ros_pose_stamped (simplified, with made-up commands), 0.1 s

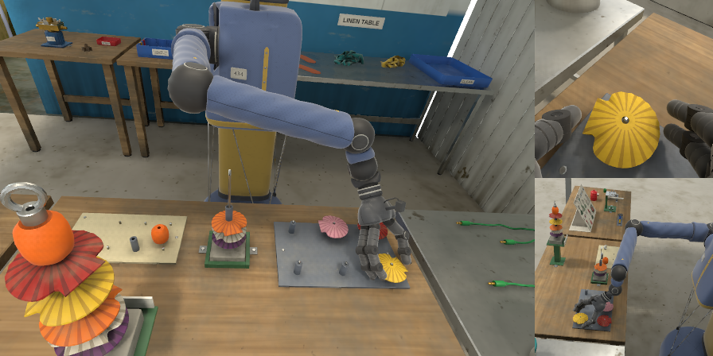R 892 378 47, 69 28 -67, 47 -87 12, 98, tips 0 -61 177, 15 59 178, -15 59 178. Base. Camera 1361 -14 655, -80 8 -60, 4 100 9
pose: {position: {x: 0.8924, y: 0.3779, z: 0.0470}, orientation: {x: -0.879, y: -0.248, z: -0.405, w: 0.044}}
gripper: {position: 0.0975}
thumb: {thumb_x: 0.0000, thumb_y: -0.0610, thumb_z: 0.1767}
index: {index_x: 0.0152, index_y: 0.0589, index_z: 0.1780}
middle: {middle_x: -0.0152, middle_y: 0.0592, middle_z: 0.1782}
base: {forward: 0.0000, left: 0.0000, turn_left: 0.000}

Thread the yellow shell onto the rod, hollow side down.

gripper: {position: 0.0805}
thumb: {thumb_x: 0.0000, thumb_y: -0.0495, thumb_z: 0.1767}
index: {index_x: 0.0152, index_y: 0.0489, index_z: 0.1780}
middle: {middle_x: -0.0152, middle_y: 0.0492, middle_z: 0.1782}
base: {forward: 0.0000, left: -0.0001, turn_left: 0.000}
